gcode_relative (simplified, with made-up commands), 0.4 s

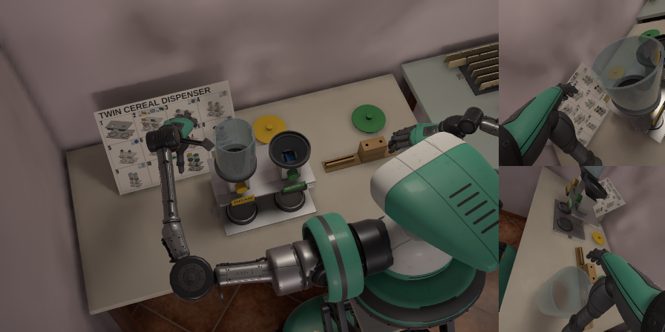R 358 -215 943, -1 0 -100, 50 87 0, 96, tips 15 -29 113, 21 122 113, 4 123 115, -13 123 111, -29 119 90. L 469 442 1124, 0 1 -100, -90 43 0, 96, tips 15 26 115, 21 -120 115, 4 -120 116, -12 -121 113, -28 -116 93. Base. Camera -394 487 2464, 49 -12 -86, -28 -96 -2

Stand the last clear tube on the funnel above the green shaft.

T1 G91 G1 X0.1 Y0.9 Z-2.5
